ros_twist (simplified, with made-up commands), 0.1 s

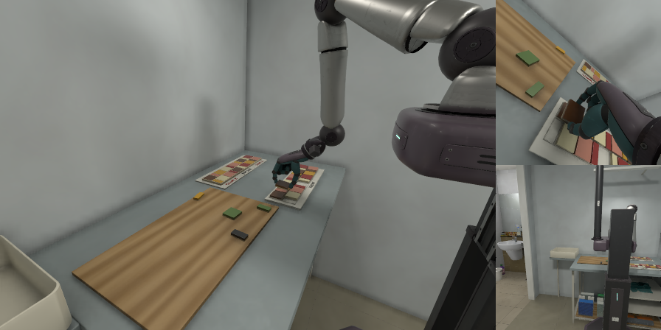R 439 -163 877, 13 1 -99, 99 5 13, 27, tips 15 17 125, 15 73 125, 6 45 63, -10 42 56, -22 41 51. Base. Camera 211 548 1212, 44 -83 -35, -88 -48 2

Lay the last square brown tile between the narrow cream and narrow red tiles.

twist: {linear: {x: -0.048, y: -0.231, z: -0.025}, angular: {x: 0.02, y: -0.06, z: -0.07}}
gripper: {position: 0.011}
thumb: {thumb_x: 0.000, thumb_y: 0.000, thumb_z: 0.000}
index: {index_x: 0.000, index_y: 0.000, index_z: 0.000}
middle: {middle_x: 0.000, middle_y: 0.000, middle_z: 0.000}
ring: {ring_x: 0.000, ring_y: 0.000, ring_z: 0.000}
little: {little_x: 0.000, little_y: 0.000, little_z: 0.000}
cmd_vel: {linear: {x: 0.000, y: 0.000}, angular: {z: 0.00}}
